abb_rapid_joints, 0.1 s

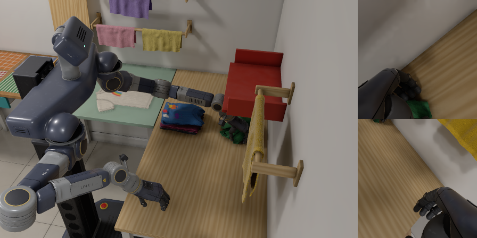R joints 86 99 -103 133 64 -43 39, 369 -229 952, 0 0 -100, 94 35 0, 46, tips 15 17 124, 21 77 126, 4 78 125, -13 78 122, -28 80 109. L joints 39 60 -68 53 48 -51 8, 678 298 825, 0 0 -100, -100 5 0, 44, tips 15 -17 124, 21 -77 125, 4 -77 125, -13 -77 121, -28 -79 109. Torso joints 568. Base. Camera 591 -945 1982, -13 75 -64, 99 17 0
T_ROB_R: MoveAbsJ [86.1,99.0,-103.2,133.5,64.0,-42.5,39.4], vmax, fine, tool0;
T_ROB_R: g_MoveTo 45.9;
T_ROB_R: Set_thumb [15.1,16.6,124.0];
T_ROB_R: Set_index [21.1,77.4,125.6];
T_ROB_R: Set_middle [4.1,77.6,125.4];
T_ROB_R: Set_ring [-12.8,77.6,121.9];
T_ROB_R: Set_little [-27.9,80.1,109.0];
T_ROB_L: MoveAbsJ [38.5,60.2,-68.1,53.3,48.5,-50.9,8.5], vmax, fine, tool0;
T_ROB_L: g_MoveTo 44.1;
T_ROB_L: Set_thumb [15.1,-17.5,124.4];
T_ROB_L: Set_index [21.0,-76.6,125.3];
T_ROB_L: Set_middle [4.1,-76.6,125.1];
T_ROB_L: Set_ring [-12.8,-77.3,121.5];
T_ROB_L: Set_little [-27.7,-79.1,108.9];
Set_torso [568.0];
Set_base [0.0,0.0,0.0];

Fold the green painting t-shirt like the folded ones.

T_ROB_R: g_MoveTo 45.8;
T_ROB_R: Set_thumb [15.2,16.4,124.0];
T_ROB_R: Set_index [21.1,77.5,125.6];
T_ROB_R: Set_middle [4.1,77.7,125.3];
T_ROB_R: Set_ring [-12.8,77.7,121.8];
T_ROB_R: Set_little [-27.9,79.6,108.9];
T_ROB_L: MoveAbsJ [38.4,60.0,-68.1,53.0,48.4,-50.6,8.4], vmax, fine, tool0;
T_ROB_L: g_MoveTo 44.4;
T_ROB_L: Set_thumb [15.4,-16.9,124.1];
T_ROB_L: Set_index [20.9,-76.3,124.9];
T_ROB_L: Set_middle [4.1,-76.1,124.9];
T_ROB_L: Set_ring [-12.8,-77.2,121.4];
T_ROB_L: Set_little [-27.7,-79.0,108.9];
